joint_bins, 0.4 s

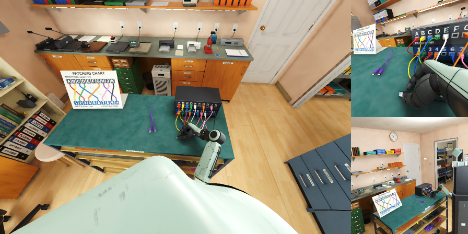R joints -32 4 107 52 -93 -4, 311 390 882, -65 27 -71, 43 90 -5, 7, tips 20 38 149, 21 74 150, 8 53 90, -14 48 80. Torso joints 633. Base. Head 59 52. Camera 68 64 1606, 32 53 -79, 86 -51 0

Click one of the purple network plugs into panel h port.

128 130 127 125 121 134 13 128 128 128 128 128 128 128 128 128 128 128 128 128 128 128 128 128 128
